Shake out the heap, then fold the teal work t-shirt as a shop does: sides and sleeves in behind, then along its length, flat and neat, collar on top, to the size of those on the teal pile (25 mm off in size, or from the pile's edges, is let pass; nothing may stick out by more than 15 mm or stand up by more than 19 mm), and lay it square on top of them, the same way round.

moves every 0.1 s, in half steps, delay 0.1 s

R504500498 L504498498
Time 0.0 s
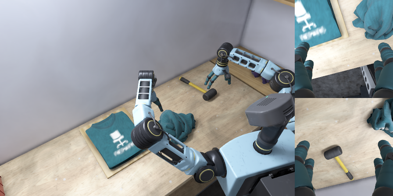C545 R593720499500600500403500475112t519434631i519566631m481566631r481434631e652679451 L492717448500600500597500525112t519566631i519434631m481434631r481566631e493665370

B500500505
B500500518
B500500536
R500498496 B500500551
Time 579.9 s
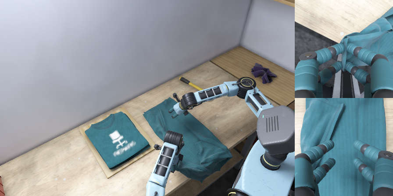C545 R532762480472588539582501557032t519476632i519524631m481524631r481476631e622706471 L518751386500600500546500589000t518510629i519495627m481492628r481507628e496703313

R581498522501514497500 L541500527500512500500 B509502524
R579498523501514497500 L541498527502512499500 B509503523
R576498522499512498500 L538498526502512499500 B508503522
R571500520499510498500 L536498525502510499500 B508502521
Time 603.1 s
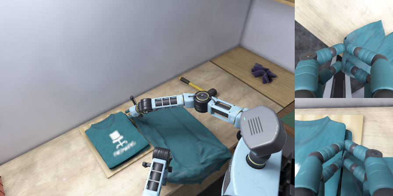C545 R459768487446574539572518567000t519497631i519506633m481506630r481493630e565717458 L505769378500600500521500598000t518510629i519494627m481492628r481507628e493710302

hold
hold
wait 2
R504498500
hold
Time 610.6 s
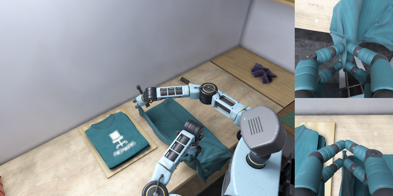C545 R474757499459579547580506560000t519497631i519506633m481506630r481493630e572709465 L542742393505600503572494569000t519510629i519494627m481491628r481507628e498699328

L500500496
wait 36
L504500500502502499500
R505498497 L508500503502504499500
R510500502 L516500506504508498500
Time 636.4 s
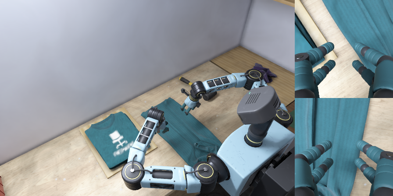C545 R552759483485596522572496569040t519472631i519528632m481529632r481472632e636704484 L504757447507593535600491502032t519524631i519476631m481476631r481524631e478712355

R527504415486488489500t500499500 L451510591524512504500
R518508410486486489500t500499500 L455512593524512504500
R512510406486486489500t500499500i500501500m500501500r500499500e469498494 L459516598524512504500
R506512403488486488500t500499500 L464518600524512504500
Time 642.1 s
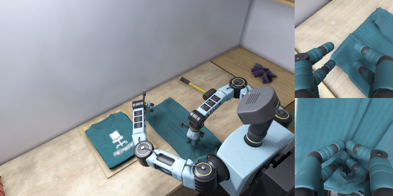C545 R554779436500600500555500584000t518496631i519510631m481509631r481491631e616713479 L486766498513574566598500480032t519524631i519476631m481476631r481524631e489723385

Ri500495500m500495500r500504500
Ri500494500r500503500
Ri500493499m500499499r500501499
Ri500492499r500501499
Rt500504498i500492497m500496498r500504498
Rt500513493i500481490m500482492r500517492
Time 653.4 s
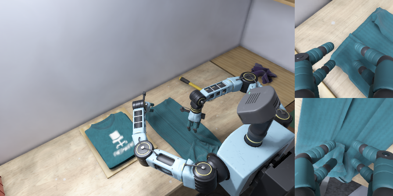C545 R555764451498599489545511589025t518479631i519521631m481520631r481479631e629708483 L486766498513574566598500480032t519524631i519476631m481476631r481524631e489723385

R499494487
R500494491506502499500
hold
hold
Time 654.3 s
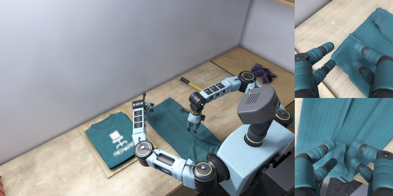C545 R555763450499600495547505588025t518479631i519521631m481521631r481479631e626706482 L486766498513574566598500480032t519524631i519476631m481476631r481524631e489723386

R499492555507496515500 L502498504503498497500
R497490570508496518500 L502498504503498497500
R495490579510496522500 L503498505505498496500
R494490582511496524500i500501500m500501500r500499500 L501496506505498497500i500499500
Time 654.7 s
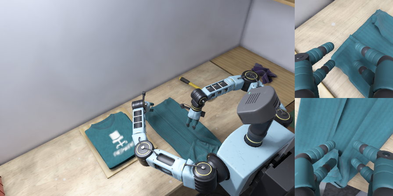C545 R554762458491600498545506589027t518478631i519521631m481521631r481479631e632706483 L486766499514573567598499481033t519525631i519476631m481476631r481525631e489723386

R490490584511494524500 L501496506505498497500
R487492583511494524500t500499500 L501498506505498496500
R486494584512494525500 L503498505505498496500
R482496581512496525500i500501500m500501500r500499500 L500498504505498496500m500499500
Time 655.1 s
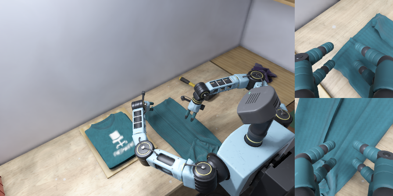C545 R552760473478598503542506591028t518478631i519522631m481522632r481478631e639707485 L486765500515571569598497482034t519525631i519475631m481475631r481525631e489724386

R479496580512496525500 L500498504505500497500
R476496577511496524500t500499500 L500498504505500497500
R472498574511494524500e513512500 L501498506505500496500
R468500574510494526500t500499500i500501500m500501500r500499500e509512500 L501496506505498496500
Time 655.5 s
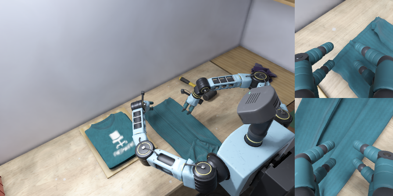C545 R548759486465593508538506592030t518477631i519523631m481523632r481477631e644709485 L486765502516569571598496482034t519525631i519475631m481475631r481525631e490725387

R466502575508496527500 L501496506505498496500
R465504573506496528500t500499500r500499500 L503496505505498496500t500501500r500501500
R465506573504496527500 L503496505505498496500
R463506572504496529500t500499500i500501500m500501500r500499500 L502498504505498496500
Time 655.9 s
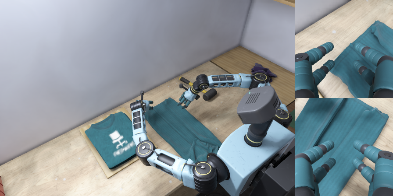C545 R543760499452587511534507594031t518476631i519524631m481524632r481476631e646711485 L486765503517567572598493483034t519525631i519475631m481475631r481525631e490726387

R461508573504496529500 L502498504505498496500
R461510573506496528500t500499500i500501500m500502500r500499500 L500498504505498496500
R459510574506496528500 L501498506505498496500
R458514572504494527500i500501500r500499500 L501496506505500496500i500499500
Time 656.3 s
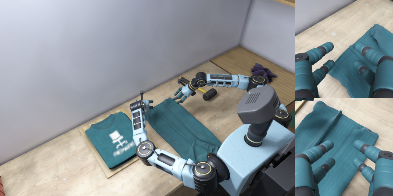C545 R536761512439578511530510595033t518475631i519524631m481524632r481476631e644716485 L486765504518565574598491484035t519526631i519475631m481475631r481526631e491726388

R457514568504494527500 L503496505505500496500
R458514566504496527500t500499500i500501500r500499500 L502496504
R461512555505498524500 L502498504503498497500
R470510545505498520500 L503498503
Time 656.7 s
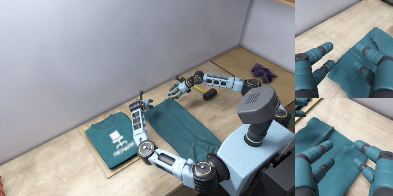C545 R529763525428568511525512596035t518475631i519525631m481526632r481475631e637722483 L486764506519563576598489484035t519526631i519474631m481475631r481526631e492727389

R478508530502498514500
R486506517502500510500 L502498499502500499500
R493504508
L501498497
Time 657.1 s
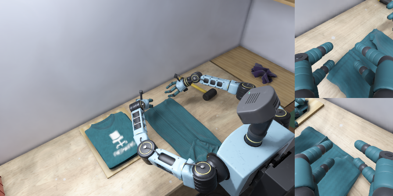C545 R525764532422561511523513596036t518474631i519526631m481526632r481474631e631726482 L486764507520562576598488484035t519526631i519474631m481475631r481526631e492727389

hold
R501498497
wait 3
L503498497
R500496496 L505496496
hold
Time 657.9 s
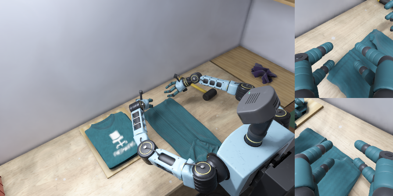C545 R524765532421560512524512596036t518474631i519526631m481526632r481474631e630726482 L486764507520561576598488484035t519526631i519474631m481475631r481526631e492728389

hold
hold
hold
R503508497e493508499 L504508498e503508507
R503524497e493526499 L504524498e503524507
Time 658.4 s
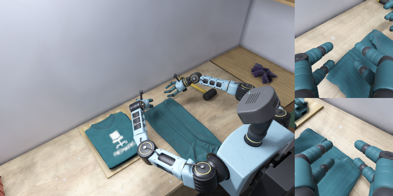C545 R524764532421560512524512596036t518474631i519526631m481526632r481474631e630726482 L486764507520561576598488484035t519526631i519474631m481475631r481526631e492727389

R503544497e493544499 L502544499e505542506
R501556497e492556497 L501556497e505554506
R501560497e492558497 L501560497e504558505
R501552497e493556499 L501552497e504556505
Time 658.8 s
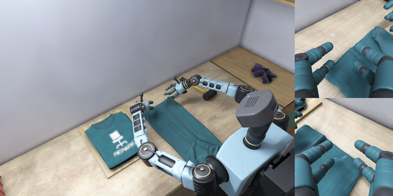C545 R524770532421560512523512596036t518474631i519526631m481526632r481474631e630732482 L486770507520561576598488484035t519526631i519474631m481475631r481526631e492733389

R503536497e496544500 L501536497e502544504
Re496526500
L503504497
hold
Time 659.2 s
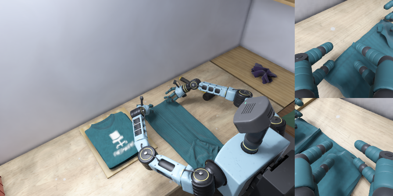C545 R524778532421560512524512596036t518474631i519526631m481526632r481474631e631739482 L486778507520561576598488484035t519526631i519474631m481475631r481526631e492741389

hold
R501500497
hold
hold
R501498502 L500498500
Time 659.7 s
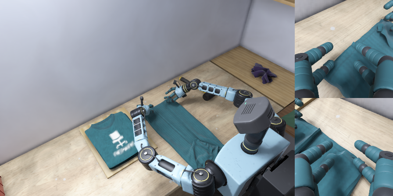C545 R524778532421560512523512596036t518474631i519526631m481526632r481474631e630740482 L486778507520561576598488484035t519526631i519474631m481475631r481526631e492741389

R501498506i500501500m500501500r500499500 L498498501t500501500i500499500m500499500r500501500
R498500514 L493500508
R495502522500498500500t500499500i500502500 L490502511m500498500r500502500
R494504525r500499500 L489504514i500499500r500501500
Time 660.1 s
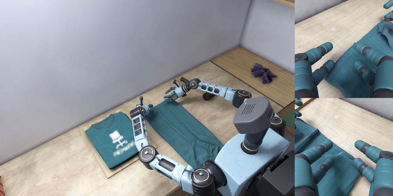C545 R523778534421560512523512596036t518474631i519526631m481526632r481474631e629740481 L485778508520561576598488484037t519527631i519474631m481474632r481526631e493740390

R494506525t500499500m500501500r500499500 L489506514t500501500i500499500r500501500
R495506518501500502500t500499500 L491508509
R499506512501500502500 L495510504
R500508504 L498510501
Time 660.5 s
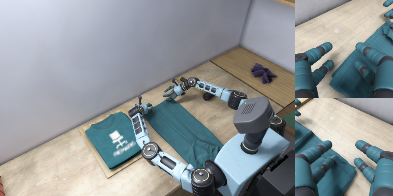C545 R522779538421560511522513597039t518473631i519527631m481527632r481473631e622740479 L483779510520561576598488484038t519527631i519473631m481473632r481527631e497740395

R502512499 L502512499
R503516497 L501514497
R503518497 L503516497
R503516497 L502514495
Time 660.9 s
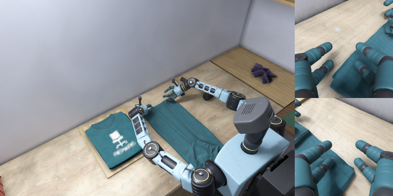C545 R522782539420560511522512597039t518472631i519527631m481527632r481473631e619740478 L483782511520561576598488484038t519527631i519473631m481473632r481527631e498741396

R502512495 L503510497
hold
L503502497502500499500
Rr500499500
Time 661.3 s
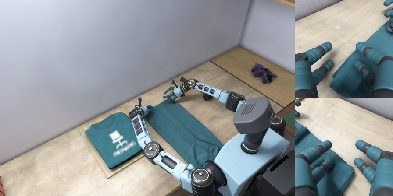C545 R522783539420559511522512597039t518472631i519527631m481527632r481473631e618741478 L483783511520561577598488484038t519527631i519473631m481473632r481527631e499742397

Rm500501500
Rm500501499
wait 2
R505504496 L503500497
R505506496 L503502497
R505508496 L503504497
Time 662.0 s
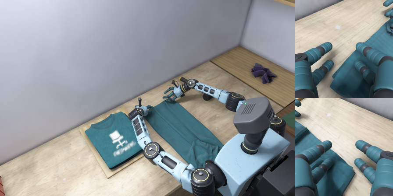C545 R522784539420559511522512597039t518472631i519527631m481528631r481472631e618741478 L483784511520561577598488484038t519527631i519473631m481473632r481527631e499742397

R505510496 L503506497
hold
hold
Rm500501501
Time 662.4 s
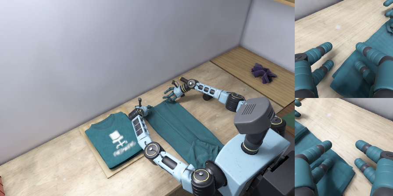C545 R522784539420559511522511597039t518472631i519527631m481528630r481472631e618741477 L483784511520560577598488484038t519527631i519473631m481473631r481527631e499742397

Rt500502500i500498500m500498501r500502500 Lt500499500i500501500m500501500r500499500
Rt500504499i500494499m500497500r500506499 Lt500495499i500506499m500506499r500494499
R504510494t500508498i500488497m500490498r500512497 L505506497t500492498i500512497m500512497r500488497
R503510492t500513496i500480494m500481495r500520494 L507506497t500487496i500519494m500520494r500481494
R502510490t500515496i500478492m500476493r500522492 L512504497t500487496i500520493m500522493r500480493
R501508488t500513496i500481492m500476492r500520492 Lt500490497i500514495m500516495r500485495
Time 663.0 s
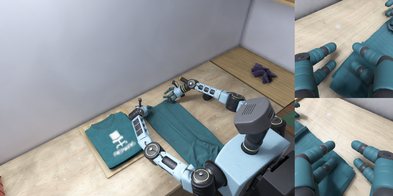C545 R522784539420559512522511597021t518480629i519517629m481523630r481482629e618742477 L483784511520560577598488484020t519520629i519483629m481481629r481517629e499743397

R501504488t500508499i500490497m500487497r500511497 L507498497t500504503i500492504m500492504r500508504
R502502490t500491504i500515506m500512506r500487506 L506498495i500487506m500487506r500513506
R502502490t500493504i500514507 L509500496t500505503i500490505m500490505r500510505
R500504491t500494503m500511505r500487506 Li500500501m500499501r500500501
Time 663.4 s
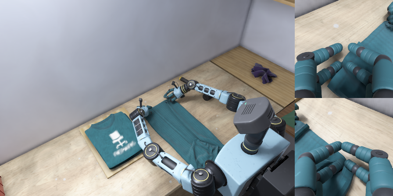C545 R522785538420560511522512597000t518489628i519505626m481509627r481493626e620742478 L484785511520561577598488484013t519516630i519487629m481487629r481514629e498743396

R500506491t500501502i500503503m500506504r500494504 L505502497t500495498i500509497m500507498r500491497
R498508492t500502499i500496499m500500501r500503499 L505504497t500489496i500518493m500517493r500481492
R498508492t500509497i500486495m500490497r500515495 L507504497t500486494i500521490m500522490r500478489
R498508490t500514493i500478489m500480491r500524489 L505500497t500486494i500520490m500521489r500478489
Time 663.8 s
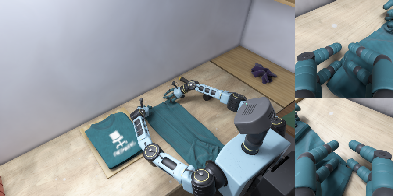C545 R522784537420559511523512597014t518485631i519515631m481513630r481483631e621742478 L485785510520561577598488484005t519513629i519491628m481491628r481510629e498743395

R499508487t500514494i500479490m500479490r500523489 L505500497t500488495i500517491m500522488r500477488
Rt500512494i500482490m500480489r500521488 L507500497t500503504i500492506m500493503r500507503
R503504492t500513494i500482489m500479488r500522488 L507500497t500503504i500495506
R501504493t500498504i500504505m500503504r500492504 L509500496t500501502i500496504
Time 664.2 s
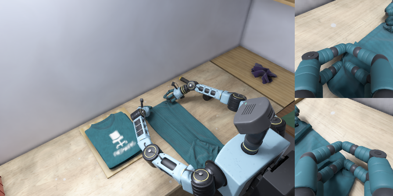C545 R521785536420560511522512597000t518492628i519503626m481505627r481494627e621743478 L486785510520561577598488484000t519509628i519497627m481491629r481509629e497743394

R500504491 Lt500497501i500501502
Rt500500502m500502503 L505502497t500495500i500504500
Rt500504500i500498501m500499502 Li500505500
Rt500505500i500496500m500498501 Lt500495500i500505500
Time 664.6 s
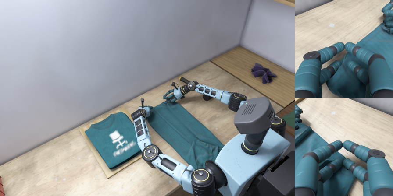C545 R521784535420559511523512597000t518491631i519507631m481506630r481491630e622743479 L487785510520561577598488484000t519508631i519494631m481487630r481514631e497744394

Rt500505500i500495500m500498501 Lt500494499i500506499
Rt500506500i500494500m500497501 Lt500493499
Rt500507499m500497501 Lt500495498i500508497m500502500r500497500
Rt500506497i500490496m500496498r500505499 Lt500489494i500519490m500512495r500486495
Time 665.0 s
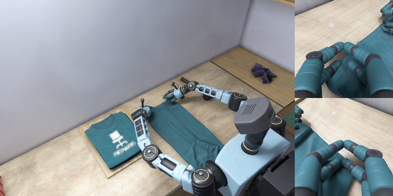C545 R521784535420559511523512597000t518494633i519507633m481503631r481488630e622743479 L487785510520561577598488484000t519506632i519494633m481487630r481514631e497743394

Rt500515492i500476487m500483490r500519492 Lt500481489i500530481m500524488r500475487
Rt500523486i500465476m500472481r500531483 Lt500475484i500538471m500531481r500469480
Rt500526483i500461471m500469476r500534478 L502500499m500528482
Ri500462471
L502500499
